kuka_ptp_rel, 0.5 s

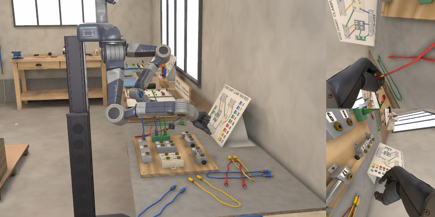R joints 80 29 -61 80 79 -69 -125, 522 -341 990, 71 -4 -70, 14 99 8, 14, tips 15 27 124, 15 67 125, 6 43 74, -10 40 66, -21 39 59. L joints -11 78 -144 105 54 -96 115, 311 151 941, -2 71 -71, -99 9 11, 0, tips 13 -42 123, 17 -49 124, 6 -45 63, -11 -43 56, -22 -42 51. Torso joints 740. Base. Camera 71 -1952 1524, 14 96 -25, 99 -14 -1

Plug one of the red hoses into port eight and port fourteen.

R: PTP_REL {A1 -0.07, A2 0.05, A3 0.05, A4 -0.22, A5 0.12, A6 0.02, A7 -0.15}
R: GRIP(13.8)
L: PTP_REL {A1 6.83, A2 -19.73, A3 -2.21, A4 -14.26, A5 -21.02, A6 -7.80, A7 1.66}
L: SET_thumb({thumb_x 0.9, thumb_y -4.8, thumb_z -3.1})
L: SET_index({index_x 1.5, index_y 4.6, index_z -4.2})
